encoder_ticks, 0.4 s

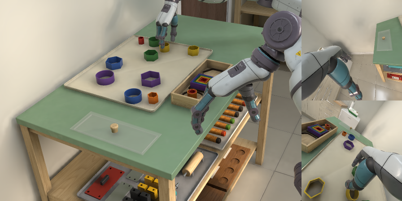R joints 123 64 -74 90 113 -74 -43, 774 -358 79, 1 1 -100, 39 92 1, 38, tips 21 18 153, 21 98 155, 9 55 93. L joints 122 95 -41 135 90 -102 57, 468 442 257, 0 0 -100, -94 -35 0, 119, tips 22 14 152, 30 -130 154, 6 -130 154. Torso joints 268. Base. Camera 435 1254 843, 22 -81 -54, -97 -22 -6
3447,2778,1201,3072,3333,1209,1564,38,21,18,153,21,98,155,9,55,93,3433,3124,1586,3584,3067,883,2700,119,22,14,152,30,-130,154,6,-130,154,268,0,0,2048

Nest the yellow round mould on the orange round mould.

3429,2771,1218,2979,3332,1180,1495,38,21,18,153,21,98,155,9,55,93,3434,3125,1586,3584,3067,884,2700,119,22,14,152,30,-130,154,6,-130,154,268,0,0,2048
